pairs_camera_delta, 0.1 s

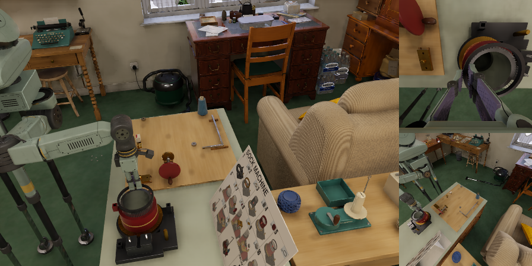R -234 182 1118, 5 80 59, 15 58 -80, 10. Base. Camera 942, -5 -81 -59

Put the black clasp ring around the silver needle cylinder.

rotation rx=-0.1 ry=+0.0 rz=+0.0 grip=+16 | base forward=+0 left=+0 turn_left=+0.0
